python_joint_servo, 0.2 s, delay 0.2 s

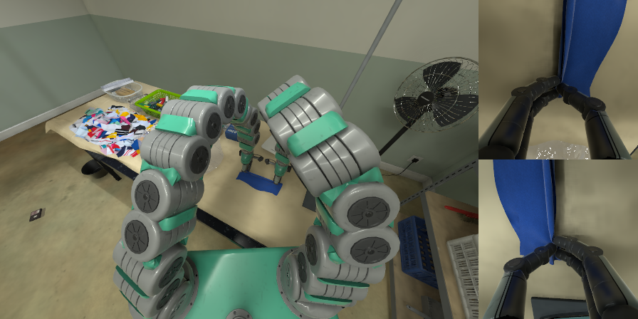R joints 8 9 -20 32 63 13 -18, 480 -220 25, -3 1 -100, 90 -44 -4, 0, tips 0 -11 145, 12 1 146, -12 2 146. L joints -33 15 5 23 -10 16 7, 557 -62 27, -4 2 -100, -90 43 4, 0, tips 0 6 147, 12 -6 148, -12 -6 147. Camera 27 -3 747, 64 -2 -77, -4 -100 0
right.servo_j([0.136, 0.164, -0.343, 0.551, 1.097, 0.234, -0.316])
right.gripper.move(0.000)
right.move_thumb(0.000, -0.011, 0.145)
right.move_index(0.012, 0.001, 0.146)
right.move_middle(-0.012, 0.002, 0.146)
left.servo_j([-0.581, 0.264, 0.096, 0.393, -0.182, 0.272, 0.130])
left.gripper.move(0.000)
left.move_thumb(0.000, 0.006, 0.147)
left.move_index(0.012, -0.006, 0.148)
left.move_middle(-0.012, -0.006, 0.147)

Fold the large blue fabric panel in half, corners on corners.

right.servo_j([0.156, 0.170, -0.336, 0.543, 1.091, 0.221, -0.321])
right.move_thumb(0.000, -0.006, 0.143)
right.move_index(0.012, -0.001, 0.145)
right.move_middle(-0.012, -0.002, 0.144)
left.servo_j([-0.582, 0.272, 0.092, 0.385, -0.181, 0.263, 0.130])
left.move_thumb(0.000, -0.004, 0.143)
left.move_index(0.012, 0.002, 0.145)
left.move_middle(-0.012, 0.001, 0.145)
